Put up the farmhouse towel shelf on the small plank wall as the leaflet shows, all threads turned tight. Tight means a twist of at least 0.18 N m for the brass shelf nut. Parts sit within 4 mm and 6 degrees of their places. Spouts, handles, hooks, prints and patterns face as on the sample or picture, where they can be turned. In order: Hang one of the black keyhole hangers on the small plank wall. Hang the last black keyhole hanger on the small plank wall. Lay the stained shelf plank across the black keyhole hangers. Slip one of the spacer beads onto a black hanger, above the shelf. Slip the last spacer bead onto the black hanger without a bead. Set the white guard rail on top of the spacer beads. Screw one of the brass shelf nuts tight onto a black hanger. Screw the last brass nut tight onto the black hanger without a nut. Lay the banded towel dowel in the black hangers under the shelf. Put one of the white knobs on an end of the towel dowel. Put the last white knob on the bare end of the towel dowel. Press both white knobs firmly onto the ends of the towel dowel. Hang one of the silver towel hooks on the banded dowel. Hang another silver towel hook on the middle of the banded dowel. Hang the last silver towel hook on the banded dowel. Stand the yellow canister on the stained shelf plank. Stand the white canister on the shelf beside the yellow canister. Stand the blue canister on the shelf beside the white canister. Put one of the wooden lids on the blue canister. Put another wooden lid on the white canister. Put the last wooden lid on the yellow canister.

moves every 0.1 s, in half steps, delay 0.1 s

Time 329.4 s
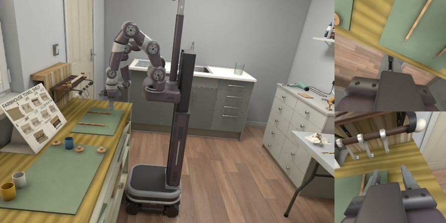C521 R382655708412547499499500600060e430559708 L426645606501600499474501596014e450521612

B490531554
B488535562
B487536564
B488533561
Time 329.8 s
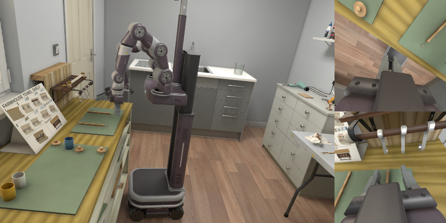C521 R383655675413547486484500599060e430559683 L442645581501600500459500591014e465521591

B490528551
B493520537
B496511519
B500505510
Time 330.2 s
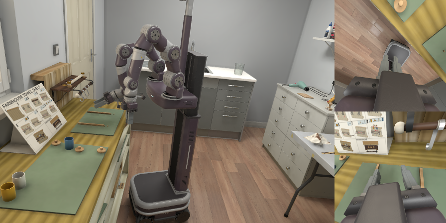C521 R389655643416547473469499595060e434559658 L462645559501600500445500584014e483521573

B503508517
B506517534
L504500492 B507525550
B508530560
